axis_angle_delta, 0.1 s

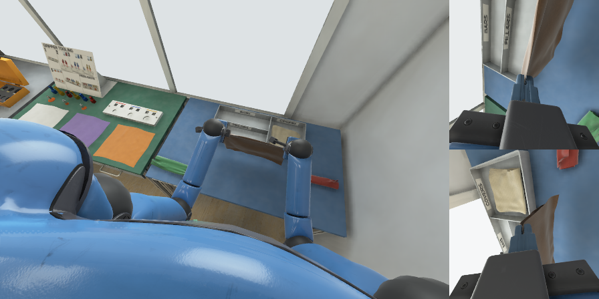R 578 -140 208, 55 0 -84, -84 -1 -55, 3. L 578 173 210, 55 0 -83, -83 0 -55, 3. Base. Camera 95 20 897, 49 15 -86, 29 -96 0

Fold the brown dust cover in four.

right position: 2.3 0.0 0.5; rotation: 0.05 -1.00 0.00 2.0; gripper: 0.0
left position: 2.2 0.0 0.5; rotation: 0.05 -1.00 0.00 2.0; gripper: 0.2
base: 0.0 0.0 0.0
